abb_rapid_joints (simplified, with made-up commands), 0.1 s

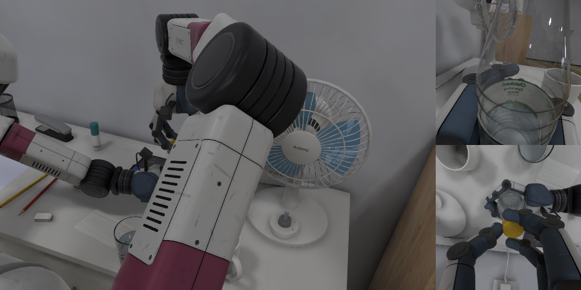R joints 155 9 46 73 143 79 116, 649 -86 239, 0 1 -100, -24 97 1, 24, tips 0 -15 144, 23 2 141, 0 27 147, -23 2 141. L joints 112 19 56 86 -107 36 109, 664 -125 111, 22 -98 1, -98 -22 0, 0, tips 0 16 141, 23 4 143, 0 2 145, -23 4 144. Torso joints 107. Camera 52 -351 660, 81 24 -54, 32 -95 6
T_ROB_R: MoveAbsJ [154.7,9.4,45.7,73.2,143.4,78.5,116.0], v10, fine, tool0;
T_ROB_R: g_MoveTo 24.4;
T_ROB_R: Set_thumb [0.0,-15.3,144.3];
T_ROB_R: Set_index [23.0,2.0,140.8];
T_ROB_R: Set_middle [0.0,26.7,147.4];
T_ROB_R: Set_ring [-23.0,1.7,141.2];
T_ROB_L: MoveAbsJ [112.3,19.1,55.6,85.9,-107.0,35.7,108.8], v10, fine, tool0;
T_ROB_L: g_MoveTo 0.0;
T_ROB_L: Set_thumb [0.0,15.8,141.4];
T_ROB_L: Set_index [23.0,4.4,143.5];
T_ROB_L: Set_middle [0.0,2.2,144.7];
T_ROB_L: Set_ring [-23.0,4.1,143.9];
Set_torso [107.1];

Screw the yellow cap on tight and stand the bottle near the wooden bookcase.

T_ROB_R: MoveAbsJ [154.8,9.3,45.5,73.3,143.4,78.4,116.6], v10, fine, tool0;
T_ROB_R: g_MoveTo 9.4;
T_ROB_R: Set_thumb [0.0,5.8,134.7];
T_ROB_R: Set_index [23.0,2.2,140.7];
T_ROB_R: Set_middle [0.0,-7.3,134.2];
T_ROB_R: Set_ring [-23.0,1.1,140.9];
T_ROB_L: MoveAbsJ [112.1,19.6,56.4,86.8,-105.6,34.2,107.0], v40, fine, tool0;
T_ROB_L: g_MoveTo 17.6;
T_ROB_L: Set_thumb [0.0,32.8,145.4];
T_ROB_L: Set_index [23.0,-5.6,147.5];
T_ROB_L: Set_middle [0.0,-5.8,147.7];
T_ROB_L: Set_ring [-23.0,-3.9,146.9];
